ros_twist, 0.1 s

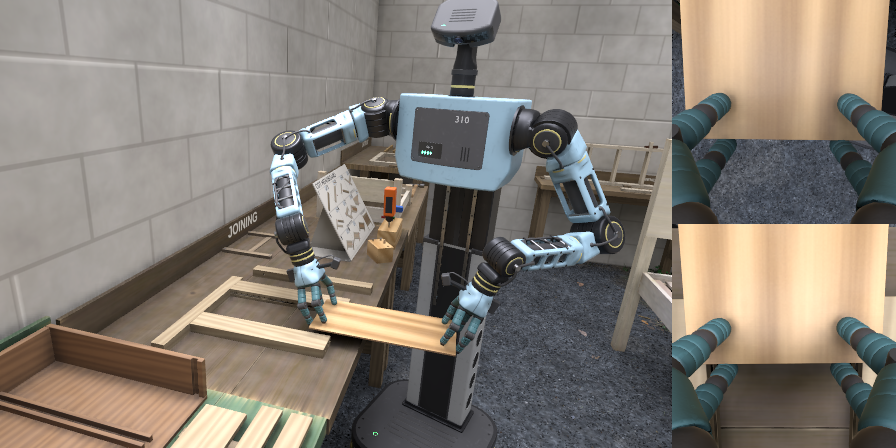R 424 -158 829, -13 35 -93, 94 33 0, 75, tips 19 -46 131, 19 46 131, -19 46 131, -19 -46 131. L 317 144 829, 13 -35 -93, -94 -33 0, 76, tips 19 46 131, 19 -46 131, -19 -47 131, -19 46 131. Base. Camera 1227 416 1376, -79 -53 -31, -57 82 4

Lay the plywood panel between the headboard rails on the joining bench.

right_twist: {linear: {x: -0.044, y: 0.130, z: -0.001}, angular: {x: -0.10, y: -0.01, z: 0.00}}
right_gripper: {position: 0.075}
right_thumb: {thumb_x: 0.000, thumb_y: 0.000, thumb_z: 0.000}
right_index: {index_x: 0.000, index_y: 0.000, index_z: 0.000}
right_middle: {middle_x: 0.000, middle_y: 0.000, middle_z: 0.000}
right_ring: {ring_x: 0.000, ring_y: 0.000, ring_z: 0.000}
left_twist: {linear: {x: -0.044, y: 0.131, z: 0.001}, angular: {x: 0.00, y: 0.00, z: 0.00}}
left_gripper: {position: 0.076}
left_thumb: {thumb_x: 0.000, thumb_y: 0.000, thumb_z: 0.000}
left_index: {index_x: 0.000, index_y: 0.000, index_z: 0.000}
left_middle: {middle_x: 0.000, middle_y: 0.000, middle_z: 0.000}
left_ring: {ring_x: 0.000, ring_y: 0.000, ring_z: 0.000}
cmd_vel: {linear: {x: 0.000, y: 0.000}, angular: {z: 0.00}}
